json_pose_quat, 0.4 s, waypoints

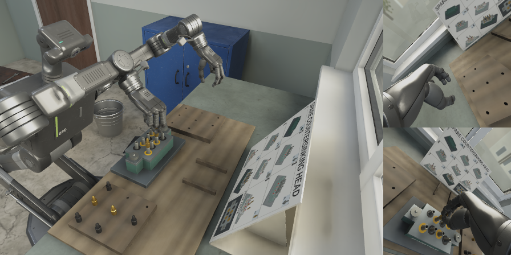R 515 12 132, 8 -6 -99, 100 -4 8, 0, tips 15 41 124, 23 52 125, 6 55 124, -10 40 63, -21 39 57. L 563 346 164, 0 0 -100, -100 4 0, 37, tips 15 -21 124, 24 -72 125, 6 -73 125, -10 -40 66, -21 -39 60. Base. Camera 875 -550 633, -31 74 -60, 91 42 5
{"right": {"position": [0.515, 0.012, 0.132], "rotation": [0.051, 0.719, 0.693, 0.007], "gripper": 0.000, "thumb": [0.015, 0.041, 0.124], "index": [0.023, 0.052, 0.125], "middle": [0.006, 0.055, 0.124], "ring": [-0.010, 0.040, 0.063], "little": [-0.021, 0.039, 0.057]}, "left": {"position": [0.563, 0.346, 0.164], "rotation": [0.000, 0.694, -0.720, -0.002], "gripper": 0.037, "thumb": [0.015, -0.021, 0.124], "index": [0.024, -0.072, 0.125], "middle": [0.006, -0.073, 0.125], "ring": [-0.010, -0.040, 0.066], "little": [-0.021, -0.039, 0.060]}, "base": [0.000, 0.000, 0.000]}

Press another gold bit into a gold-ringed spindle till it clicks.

{"right": {"position": [0.514, 0.012, 0.122], "rotation": [0.049, 0.719, 0.693, 0.002], "thumb": [0.016, 0.051, 0.120], "index": [0.022, 0.049, 0.124], "middle": [0.006, 0.050, 0.123], "ring": [-0.010, 0.041, 0.059], "little": [-0.021, 0.040, 0.054]}, "left": {"position": [0.564, 0.345, 0.164], "rotation": [0.003, 0.692, -0.722, 0.000], "gripper": 0.036, "thumb": [0.016, -0.021, 0.124], "index": [0.024, -0.072, 0.126], "middle": [0.005, -0.072, 0.125], "ring": [-0.010, -0.039, 0.066], "little": [-0.021, -0.039, 0.059]}, "base": [0.000, 0.000, -0.001]}
